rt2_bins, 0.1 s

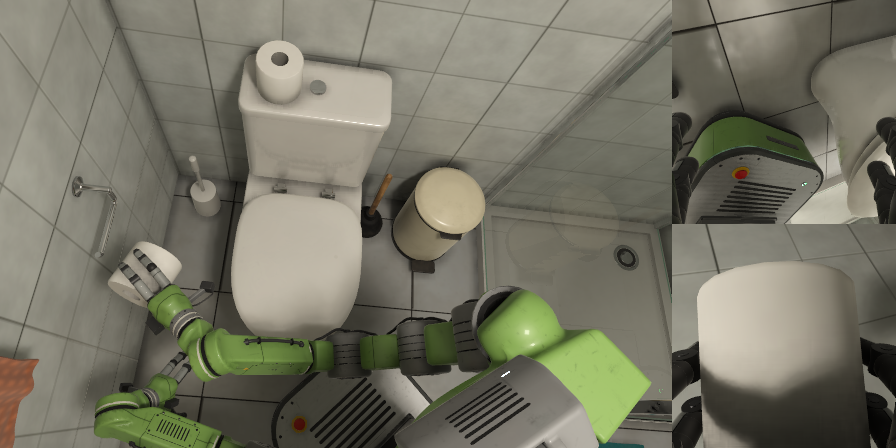R 608 199 781, 93 9 -35, -35 7 -93, 93, tips 18 -57 147, 18 52 147, -18 49 147, -18 -50 147. L 419 289 495, -1 -41 -91, 55 -76 34, 126, tips 18 74 147, 18 -74 147, -18 -74 147, -18 74 147. Camera 239 147 1762, 19 -32 -93, -65 -75 12

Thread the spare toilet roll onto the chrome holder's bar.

0 135 143 119 121 128 139 97 128 128 128 128 128 128 128 128 128 128 128 128 128 128 128 128 128 128 0 128 128 128 128 128 128 128 128 128 128 128 128
